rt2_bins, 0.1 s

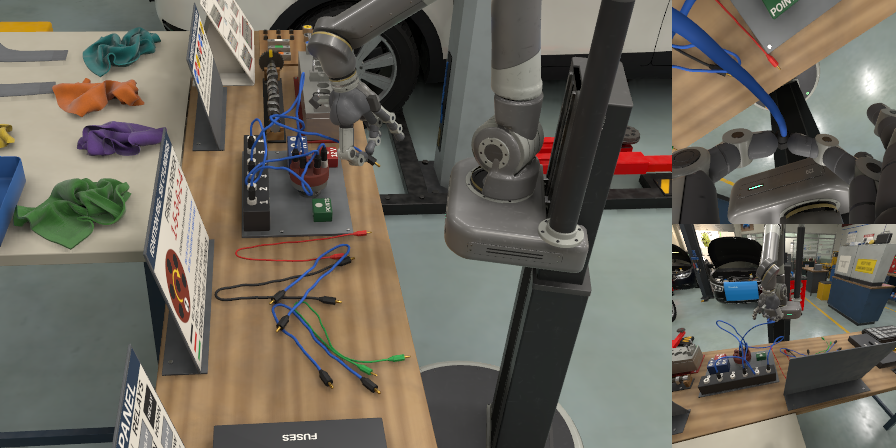R 353 -27 224, -31 -3 -95, -35 -92 14, 9, tips 0 -19 159, 30 94 176, 0 14 161, -30 94 177. Base. Camera 198 1501 1171, 11 -79 -60, -99 -17 3

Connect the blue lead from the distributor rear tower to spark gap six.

0 134 113 140 129 124 139 255 128 128 128 128 128 128 128 128 128 128 128 128 128 128 128
